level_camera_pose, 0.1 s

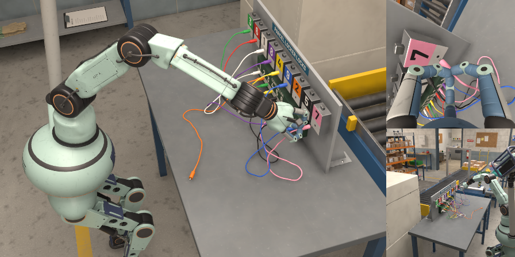R 275 1050 1058, 69 70 18, -67 71 -19, 1, tips 0 -6 129, 9 3 133, -9 3 133. Base. Camera 2088, -4 70 72, 100 6 0
R569763514569570518433571481001t500500500i500500500m500500500 B500500500

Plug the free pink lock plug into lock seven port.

R569763515568571519432571481000t500507496i483492486m516493486
